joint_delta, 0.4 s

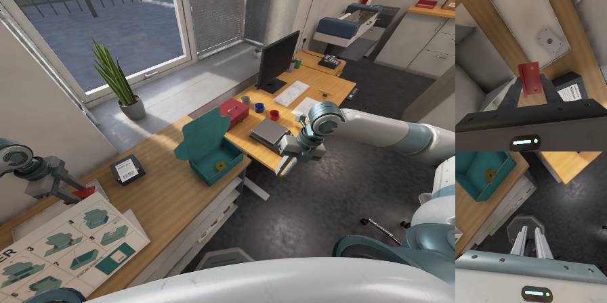R joints 57 64 -64 137 82 -88 81, 404 -263 226, -3 18 -98, -22 -96 -17, 22. L joints 53 80 -69 111 79 -78 133, 461 520 166, 0 0 -100, 98 22 0, 50. Torso joints 838. Base. Head -9 52. Camera 129 -10 756, 61 -9 -79, -15 -99 0

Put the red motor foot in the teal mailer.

R500501500501500501500500 L548383493558467414561490 B500500500
